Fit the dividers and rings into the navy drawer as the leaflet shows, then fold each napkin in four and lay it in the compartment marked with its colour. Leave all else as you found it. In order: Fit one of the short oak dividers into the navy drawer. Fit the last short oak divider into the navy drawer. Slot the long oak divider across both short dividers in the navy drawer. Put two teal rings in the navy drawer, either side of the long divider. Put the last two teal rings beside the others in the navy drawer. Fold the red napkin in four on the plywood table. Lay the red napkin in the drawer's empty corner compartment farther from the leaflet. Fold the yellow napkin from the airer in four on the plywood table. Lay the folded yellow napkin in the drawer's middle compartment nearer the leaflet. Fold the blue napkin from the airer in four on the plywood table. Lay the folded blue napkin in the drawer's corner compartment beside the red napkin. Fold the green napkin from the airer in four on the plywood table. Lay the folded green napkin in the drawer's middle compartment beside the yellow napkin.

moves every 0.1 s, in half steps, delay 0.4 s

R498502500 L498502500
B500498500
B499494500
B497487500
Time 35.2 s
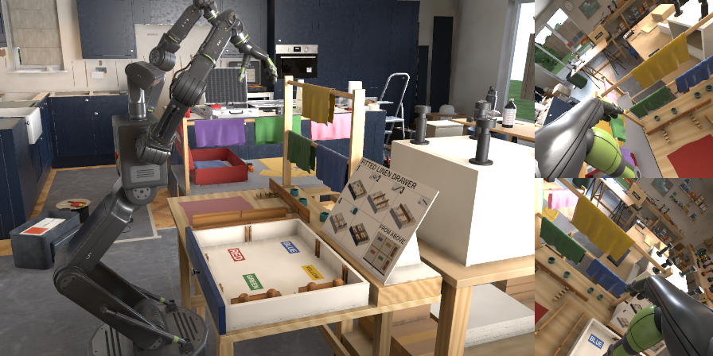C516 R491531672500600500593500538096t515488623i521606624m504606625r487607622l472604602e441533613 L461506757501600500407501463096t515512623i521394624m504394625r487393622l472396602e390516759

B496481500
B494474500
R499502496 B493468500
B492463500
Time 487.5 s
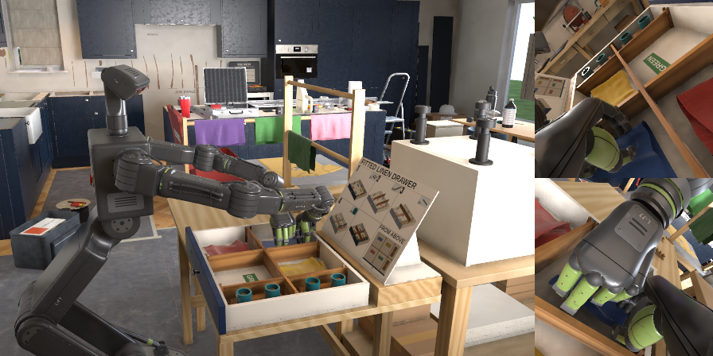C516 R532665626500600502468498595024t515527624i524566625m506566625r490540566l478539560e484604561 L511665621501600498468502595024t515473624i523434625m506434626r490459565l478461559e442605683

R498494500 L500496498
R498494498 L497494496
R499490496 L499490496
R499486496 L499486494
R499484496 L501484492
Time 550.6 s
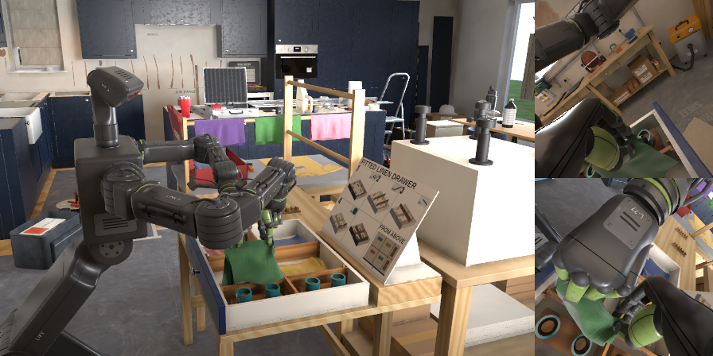C516 R501633554507598479470522593000t516532623i524546624m504545624r490543556l478542551e476588476 L478633546508597476470525592000t515469624i524455624m504456624r490457556l478459551e447591653

R491520521 L491520521
R490518526502500500500 L490518526
R490518528e510502513 L488518526502500500500
R490518526502500500500e510498515 L490518528e491498523
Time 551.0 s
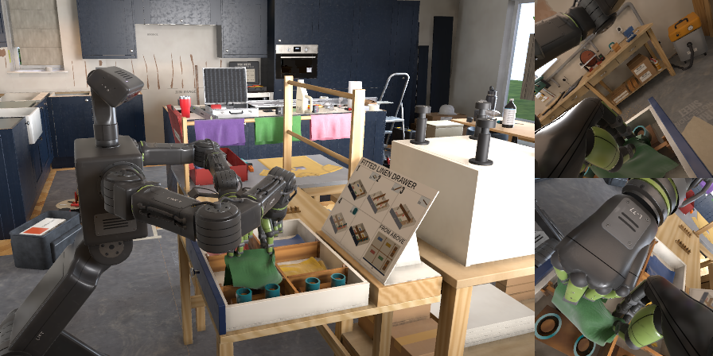C516 R501639554507598479470522593000t516532623i524546624m504545624r490543556l478542551e476591477 L478639546508597476470525592000t515469624i524455624m504456624r490457556l478459551e447595654

R490516528 L488518526502500502500
R490518528502500500500 L490518526
R490522526 L490520526502500502500
R491520523502500502500 L490522526
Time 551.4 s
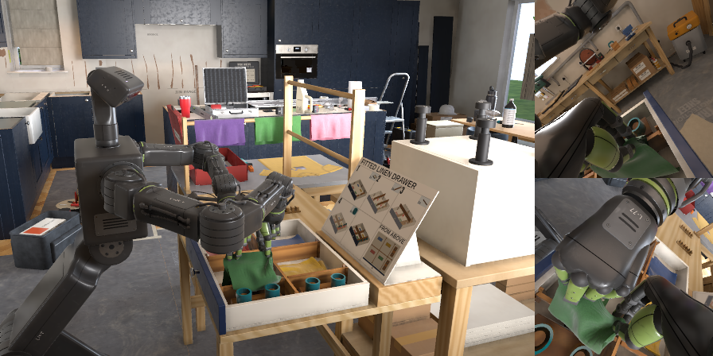C516 R499643559507598480470521593000t516532623i524546624m504545624r490543556l478542551e478591479 L476643552508597477469525592000t515469624i524455624m504456624r490457556l478459551e445596659

R491520523504500501500 L489522524502500502500
R491522523 L489522524
R490522526 L489520524502502500500
R490520526502500500500 L490522526504500499500
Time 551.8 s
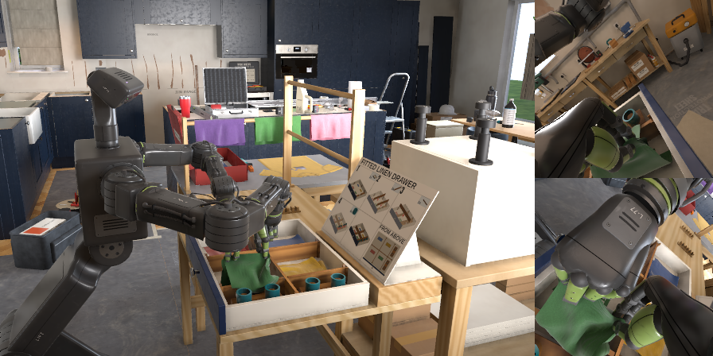C516 R497647565506598481469520593000t516532623i524546624m504545624r490543556l478542551e481593483 L475647557507597478469523592000t515469624i524455624m504456624r490457556l478459551e442597663

R491520523504500499500 L489522524504500501500
R491522523504500501500 L489522524
R491522521504500501500 L491522521504500501500
R491522523504500501500 L491522523504500501500
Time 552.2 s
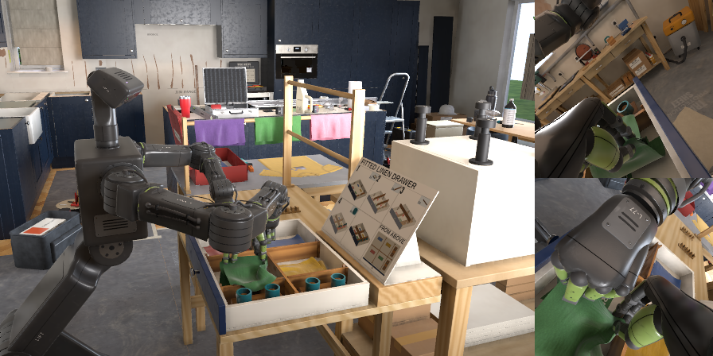C516 R496652571506598483469518593000t516532623i524546624m504545624r490543556l478542551e482595486 L473652563507598480469521593000t515469624i524455624m504456624r490457556l478459551e440599667

R491522521506500501500 L491522523504500501500
R491524521 L489524522504500501500
R491522523504500499500 L489524522506500501500
R491522523506500501500 L491522523507500503500e495494509
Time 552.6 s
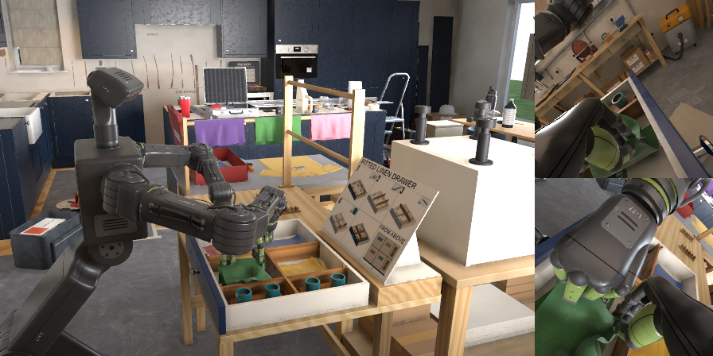C516 R494656576504599486469515594000t516532623i524546624m504545624r490543556l478542551e484598489 L471656568506598483469518593000t515469624i524455624m504456624r490457556l478459551e438600670

R491520523508500503500 L491520523507500503500
R491518523508498503500 L489518524508500503500
R491516523510498503500e504506512 L489516524510500503500
R492512517508500501500e501506506 L493512519508500503500
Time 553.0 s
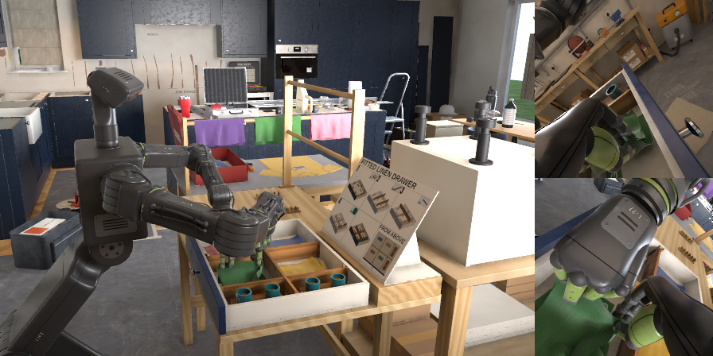C516 R492661581503599490469511595000t516532623i524546624m504545624r490543556l478542551e484601492 L469661573504599487469514594000t515469624i524455624m504456624r490457556l478459551e436601672

R495506511e501504504 L495508511504500501500
R497504507502500500500 L497506505
hold
hold
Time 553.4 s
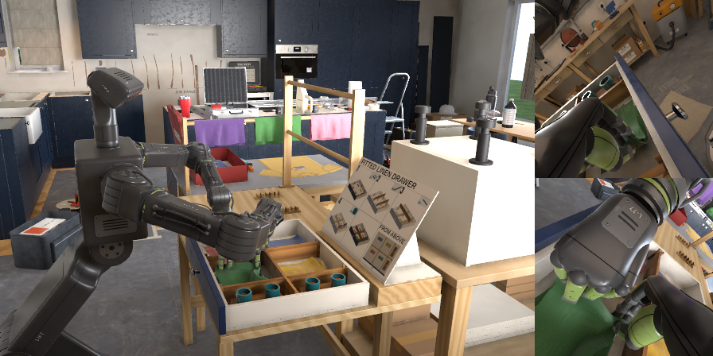C516 R491664585501600496468505595000t516532623i524546624m504545624r490543556l478542551e485603494 L468664578502600492469508595000t515469624i524455624m504456624r490457556l478459551e435600674

hold
hold
Rt501517495i497492497
Rt501511497i499499499m501499498r500499502l501499502 L498500500t501487497i499500500m502500499r500501502l500501501
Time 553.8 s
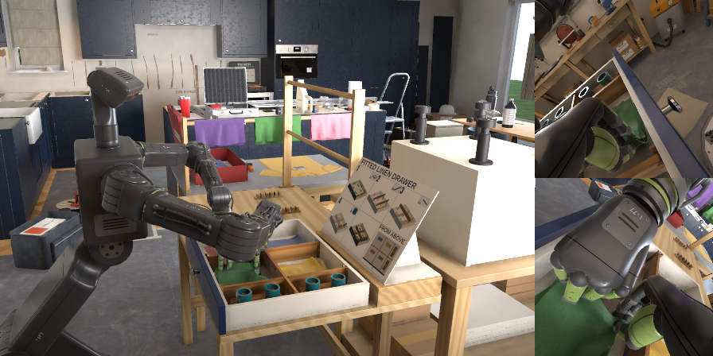C516 R490664586501600497469503595000t516532623i524546624m504545624r490543556l478542551e485604494 L468665579502600493469507595000t515469624i524455624m504456624r490457556l478459551e435600674

Rt500501499i500510501m501513500r500497506l501499503 Lt500496499i500488501m502488501r500501504l501502505
Rt499495501i500518502m502521502r500496506l501498507 Lt499503501i500482502m501483502r500502509l501503506
Rt499493501i500518501m501518501r500499507l500499504 Lt499505501i501482500m501482501r500501505l501501507
Ri499512500 Li500488500m501487501
Rr500501503l500500502 Li500496500m501494500r500500502
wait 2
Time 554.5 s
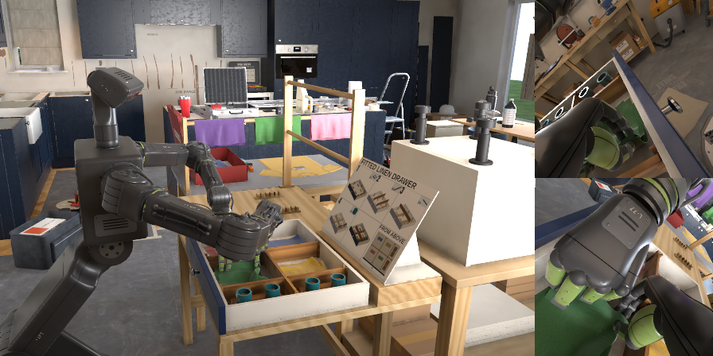C516 R491664586501600497469503595021t515529624i524564626m506565625r490540564l479540557e485604494 L468664579502600493469507595019t515471624i524436625m506437625r490459563l479461558e435600674

Lr500501501
R498500500l500499501 L498500500r500501501
hold
R498498500m500502501 L498498500
R498496500 L498498500
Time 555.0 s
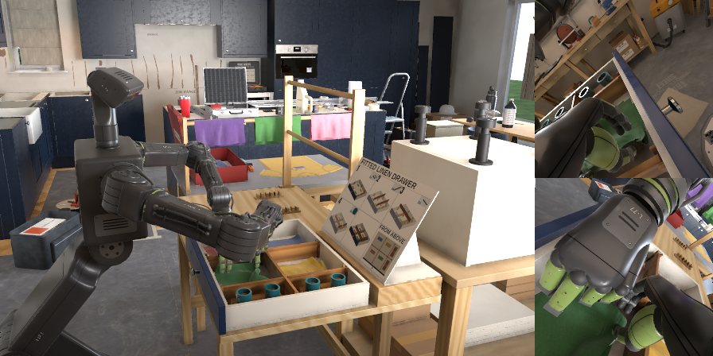C516 R491664586501600497469503595024t515527624i523567625m506566625r490540566l478539559e485604494 L468664579502600493469507595023t515473624i524434626m507434625r490460565l479461559e435600674

R498494500 L498496500
R498492500m500499500 L496490501
R496486503 L496486503
R497482505 L496482503
R497478505 L497478505
R495474507 L497474507
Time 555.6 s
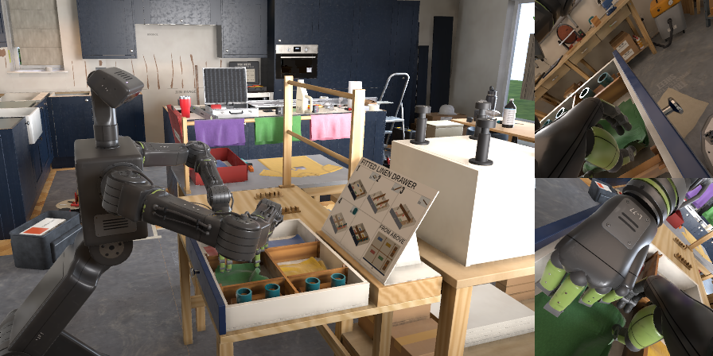C516 R491663586501600497468503595025t515527624i523567625m506567626r490540566l478539559e485603494 L468663579502600493469507595023t515473624i524434626m507434625r490460566l479461559e435599674

R495468507 L497468507
R497458505 L497460505
R500450498 L498450498
R501446490 L503444490e507462495
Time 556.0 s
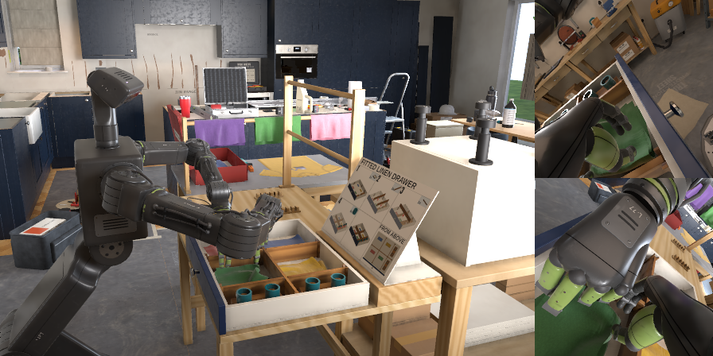C516 R490658587501600497469503595025t515527624i523567625m506566626r490540566l478539559e485602494 L467658580502600493469507595023t515473624i524434626m507434625r490460566l479461559e434596676

R502442486e499486494 L504444483e510460488
R505446481e496470484 L505448479e510464486
R505456479 L503456479
R504470483 L504468483
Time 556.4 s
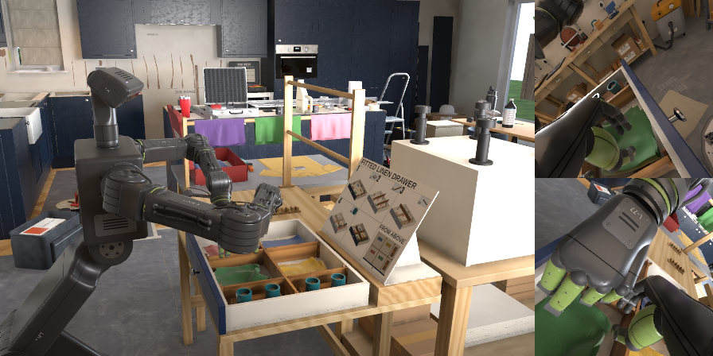C516 R490649587502600497469504595025t515527624i523567625m506566626r490540566l478539559e486598493 L467649580502600493469507595023t515473624i524434626m507434625r490460566l479461559e434590676

R501484490 L503484490
hold
hold
R498502500t500498500i500501500m500502499
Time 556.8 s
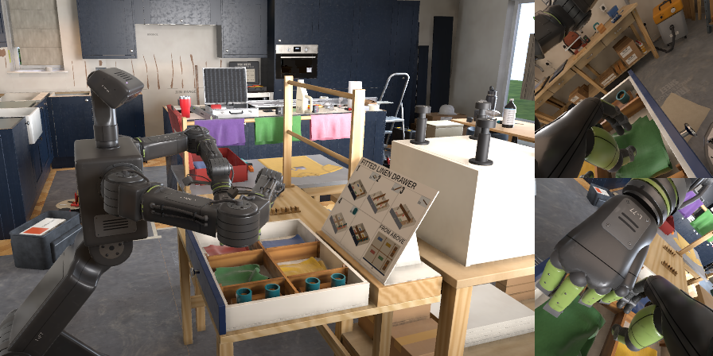C516 R492638583502600497469503595025t515527624i523567625m506566626r490540566l478539559e485593490 L468638575502600494469507595023t515473624i524434626m507434625r490460566l479461559e437584673

R499508496502500498500t500487500i500513500m500514499 L496500503
R501514492503500495500t500476500i500524500m500522500 L495496505502500500500
R502520488505500493500t500479500i500521500m500521500 L493494507
R502524486507500491500 L493494507502500500500
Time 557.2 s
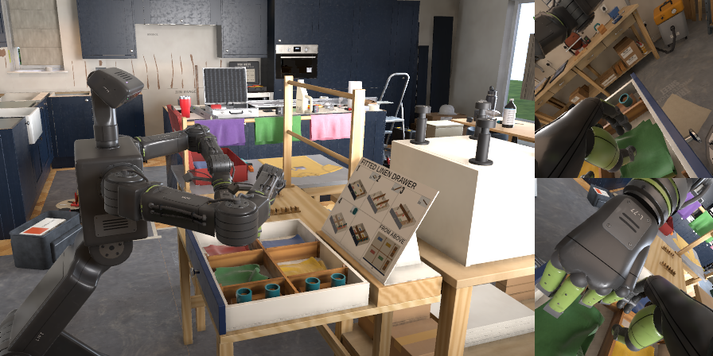C516 R492637583502600497468504595025t515527624i523567625m506567625r490540566l478539559e484592490 L469637575502600493469507595023t515473624i524434626m507434625r490460566l479461559e437583672

R502524486507500491500m500505500 L493494509502500502500
R502524486507500491500 L493492509504500501500
R502524488507500489500 L491494509
R502526486507500489500 L491494507502500500500
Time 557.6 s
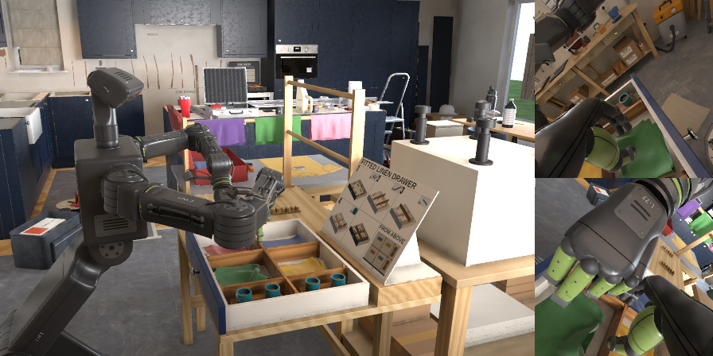C516 R493640581505600500469502595069t515505624i524589625m506589625r490540566l478539559e482594486 L468636576502600494469506595023t515473624i524434626m507434625r490460566l479461559e436582673

R502524486505500491500 L493494507502500502500
R502524488505500491500 L493492507
R503524490505500493500 L493494509502500500500
R501526492503498495500 L493496507502500500500
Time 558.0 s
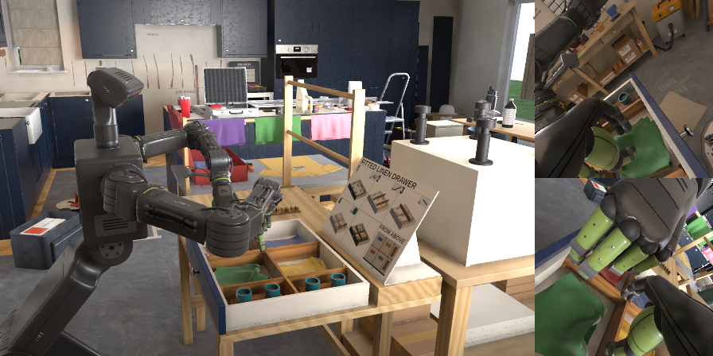C516 R494646578513599505469499595074t515502624i524591625m506591625r490540566l478539559e479596481 L467634578501600497469504595023t515473624i524434626m507434625r490460566l479461559e435580674

R501526496501500496500 L495496507
R500528498502500498500
R500528500 L497498505
R500528500 L495498505
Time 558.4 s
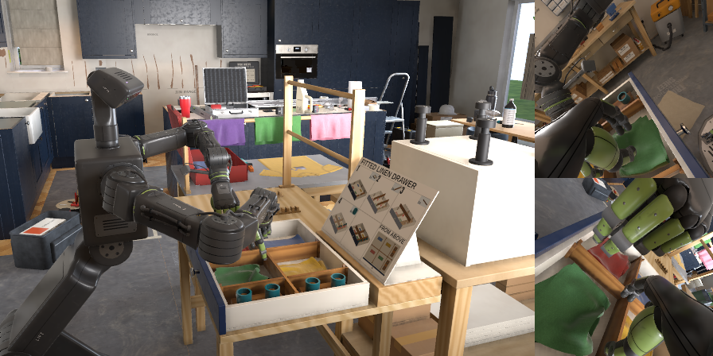C516 R495651575518598509468497595074t515502624i524591625m506591625r490540566l478539559e476598478 L466633580501600498469502595023t515473624i524434626m507434625r490460566l479461559e435579675

R498528502
R498528502 L496500503
R498522500 L496500503
R500514500 L496500503
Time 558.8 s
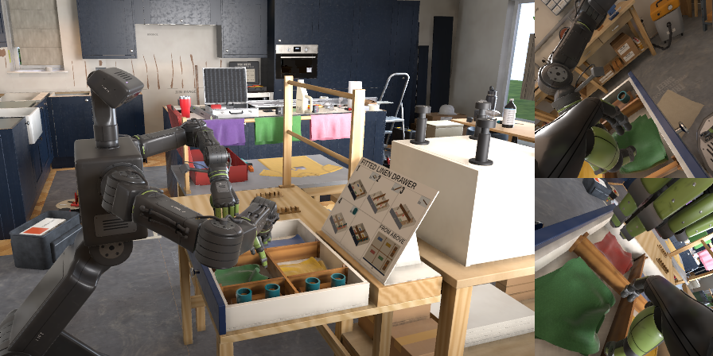C516 R495656575519598510468497595074t515502624i524591625m506591625r490540566l478539559e476601478 L465632580501600498469502595023t515473624i524434626m507434625r490460566l479461559e434579676

R500512500e502496502 L496500503
R498510500 L496500503
R498506502
hold
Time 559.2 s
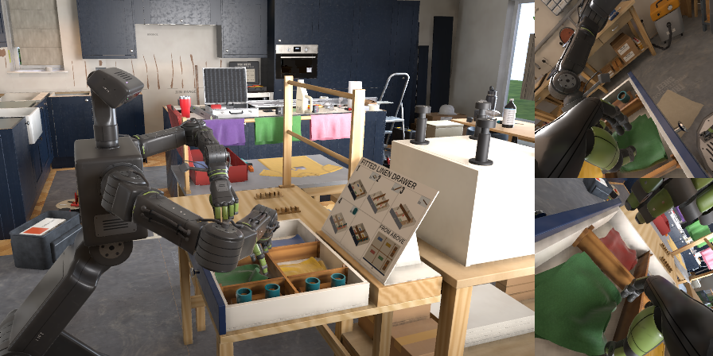C516 R495661575519598510468497595074t515502624i524591625m506591625r490540566l478539559e476602478 L465631581501600498469502595023t515473624i524434626m507434625r490460566l479461559e433579676

R498502500
hold
hold
R498508500
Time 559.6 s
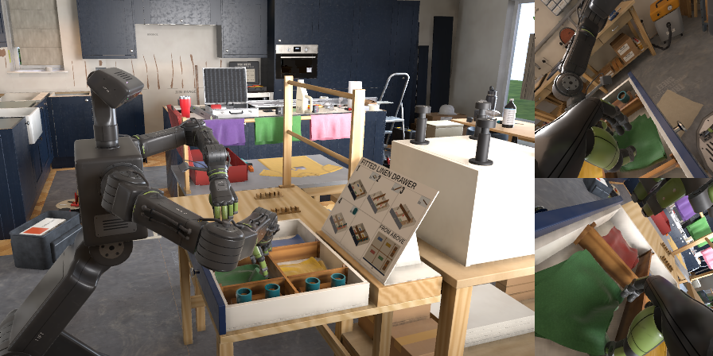C516 R495662575519598510468497595074t515502624i524591625m506591625r490540566l478539559e476602478 L465631581501600498469502595023t515473624i524434626m507434625r490460566l479461559e433579677

R498516500
R498524500
R498530500
R498532500
R500530500
R498520500
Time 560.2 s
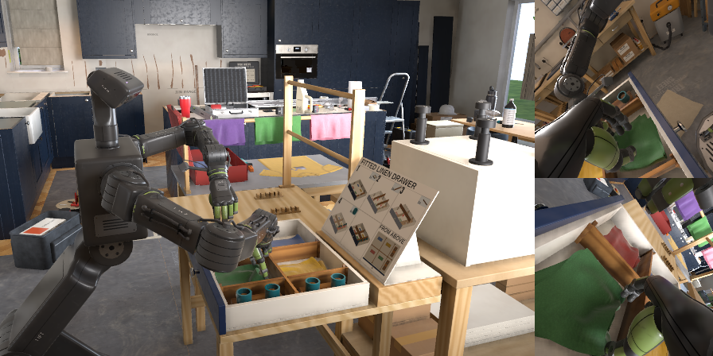C516 R495664575519598510468497595074t515502624i524591625m506591625r490540566l478539559e476603479 L465631581501600498469502595023t515473624i524434626m507434625r490460566l479461559e433579677

R498508500
hold
hold
Rt501488500i500511500m500511500
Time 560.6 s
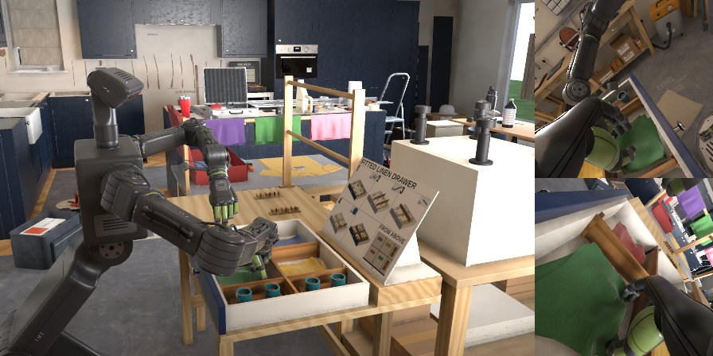C516 R495670575518598510468497595074t515502624i524591625m506591625r490540566l478539559e476605479 L465631581501600498469502595023t515473624i524434626m507434625r490460566l479461559e433579677

Rt501483498i500514499m500514500
Rt501483496i500512499
Rt501489496i500507498
Rt500499500i500501500
Rt500504502
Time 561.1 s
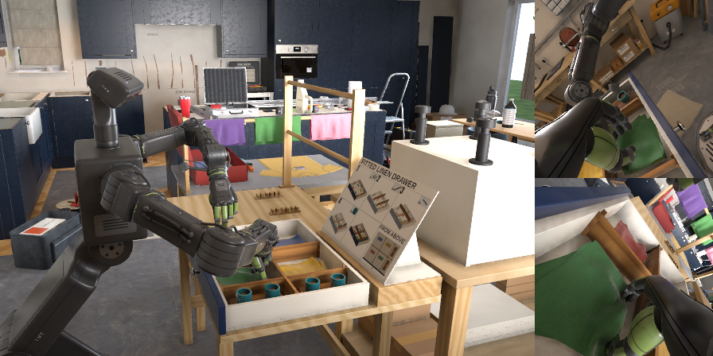C516 R495670575519598510468497595093t515492624i524600625m506600626r490540566l478539559e476605479 L465631581501600498469502595023t515473624i524434626m507434625r490460566l479461559e433579677

hold
hold
hold
hold
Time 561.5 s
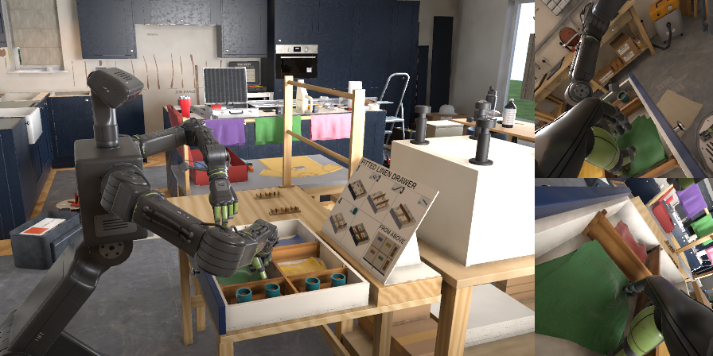C516 R495671575519598510468497595096t515484622i524605625m506605625r490540566l478539559e476605479 L465631581501600498469502595023t515473624i524434626m507434625r490460566l479461559e433579677

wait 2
R498490500
R496478501
R496466501
R494458499
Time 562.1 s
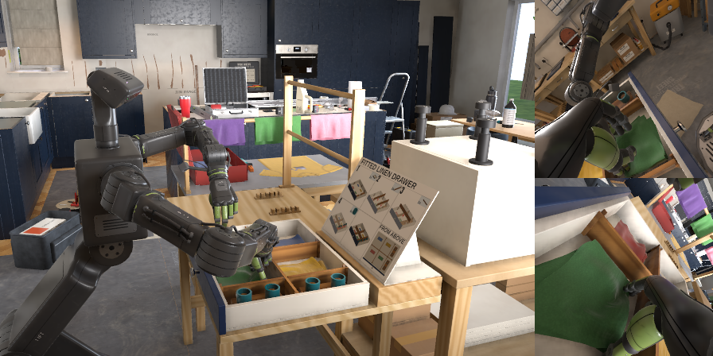C516 R495671575519598510468497595096t516488623i524605624m506605625r490540566l478539559e476605479 L465631581501600498469502595023t515473624i524434626m507434625r490460566l479461559e433579677

R493450497
R492448499
R492454499
R494464499
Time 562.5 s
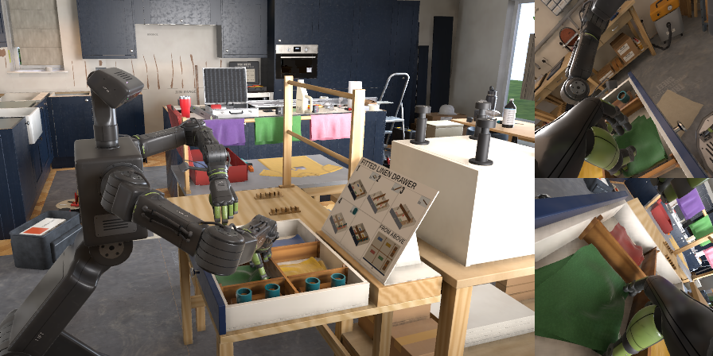C516 R495665575519598510468497595096t516488623i524605624m506605625r490540566l478539559e476603478 L465631581501600498469502595023t515473624i524434626m507434625r490460566l479461559e433579677

R496474501
R496482501
R498490500
hold
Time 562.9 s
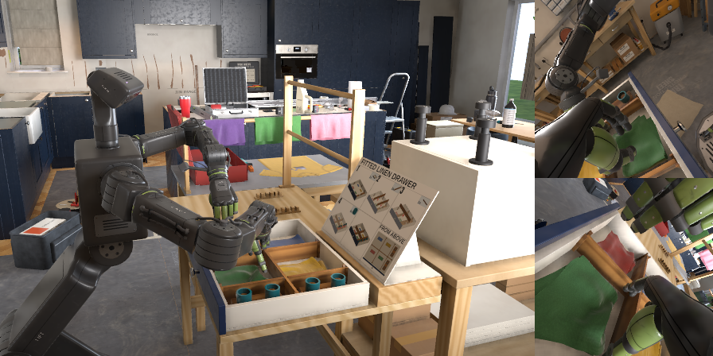C516 R494654575519598510468497595096t516488623i524605624m506605625r490540566l478539559e475600477 L465631581501600498469502595023t515473624i524434626m507434625r490460566l479461559e433579677

hold
hold
R498512502t499513501i500489501m500488500
R501524506e505500505
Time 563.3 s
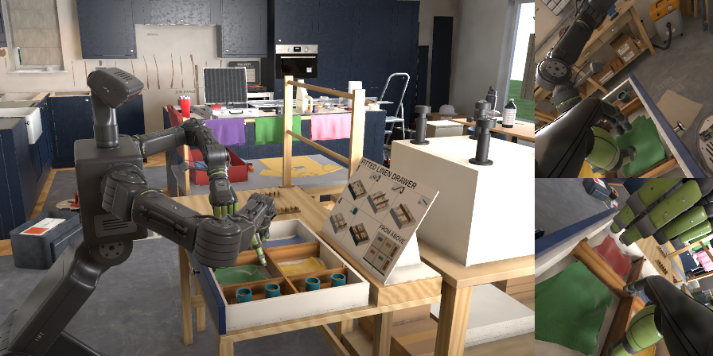C516 R494651575519598510468497595096t516488623i524605624m506605625r490540566l478539559e475599476 L465631581501600498469502595023t515473624i524434626m507434625r490460566l479461559e433579677

R501534508t500513501i500488500m500488500
R501534508i500490500m500488500
R501530506t500505499i500489500m500488500
R501522504t500509499i500489500m500488500
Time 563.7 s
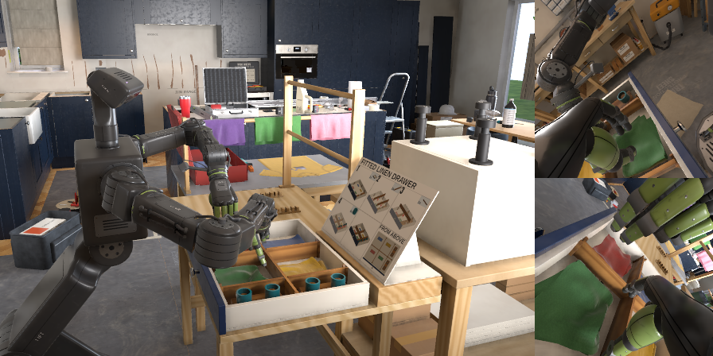C516 R494653575519598510468497595084t515497625i524596626m506596625r490540566l478539559e476599477 L465631581501600498469502595023t515473624i524434626m507434625r490460566l479461559e433579677

R498512502t500510500i500489500m500488500
Rt500510500i500488500m500488500
Rt500510500i500493500m500495500
Rt500510500i500494500m500496500
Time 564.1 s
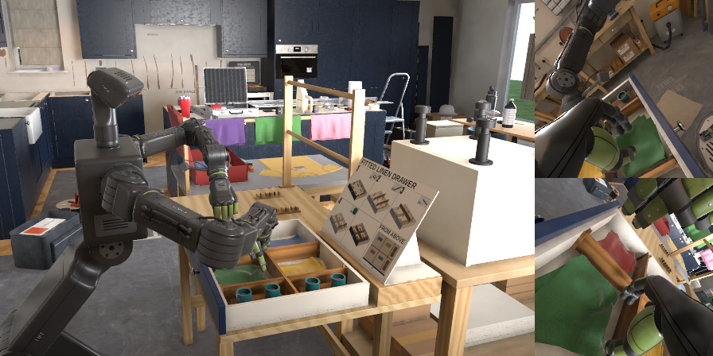C516 R494659576518598510468497595060t515507625i524583626m506582625r490540566l478539559e477601479 L465631581501600498469502595023t515473624i524434626m507434625r490460566l479461559e433579677

Rt500501500m500497500
Rt500506499i500493499m500493499r500500498l501500499
R498504500t500503499i500498499m500498499r500499500l501500500
R498512500t501511498i500496499m500497499r500500499l501500499
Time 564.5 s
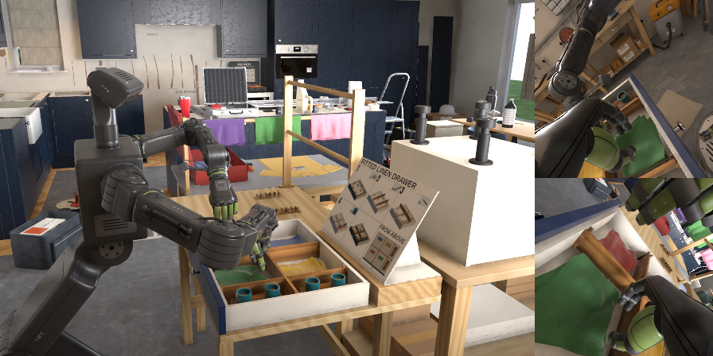C516 R494660576519598510468497595037t515520625i524572626m506572626r490540566l478539559e477601479 L465631581501600498469502595023t515473624i524434626m507434625r490460566l479461559e433579677

R496518501t500501500i500503500m500503500r500500501l500500501
R494520499
R494520499i500503501
R495518497
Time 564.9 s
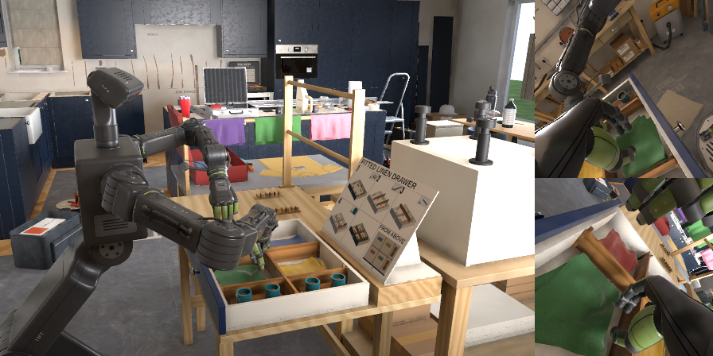C516 R494661576519598510468497595024t516527623i524566625m506567624r490540565l479539559e477602479 L465631581501600498469502595023t515473624i524434626m507434625r490460566l479461559e433579677

R495518497
R497520494
R497518494
R497514492
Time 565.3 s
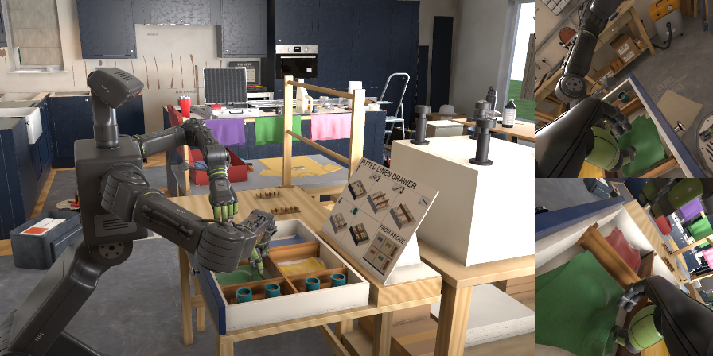C516 R493664576519598510468497595030t515525624i524570626m506569625r490540566l479539560e476603479 L465631581501600498469502595023t515473624i524434626m507434625r490460566l479461559e433579677

R494510489
R494506487
R494504485
R494502483
